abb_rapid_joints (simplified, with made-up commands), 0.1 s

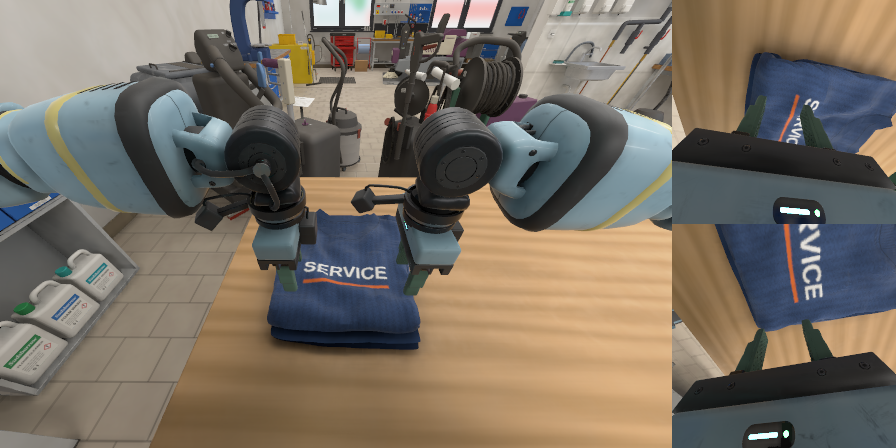R joints 130 35 -87 115 100 -94 -8, 437 -118 130, 1 0 -100, 100 -1 1, 49. L joints 137 26 -95 110 -76 88 -8, 444 72 130, 1 0 -100, 100 -1 1, 48. Torso joints 349. Base. Head 0 42. Camera 217 0 436, 74 0 -67, 0 -100 0
T_ROB_R: MoveAbsJ [130.3,34.6,-86.6,115.4,100.0,-94.3,-7.8], v10, fine, tool0;
T_ROB_R: g_MoveTo 49.2;
T_ROB_L: MoveAbsJ [137.1,26.3,-94.6,109.8,-76.1,87.5,-8.0], v10, fine, tool0;
T_ROB_L: g_MoveTo 48.5;
Set_torso [349.0];
Set_base [0.0,0.0,0.0];
Set_head [-0.1,42.0];

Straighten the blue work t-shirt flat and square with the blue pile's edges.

T_ROB_R: MoveAbsJ [129.0,35.0,-87.2,120.3,99.0,-92.9,-3.5], v200, fine, tool0;
T_ROB_L: MoveAbsJ [136.1,27.5,-95.2,115.1,-77.5,86.0,-4.1], v300, fine, tool0;
Set_base [-0.1,-0.1,0.0];
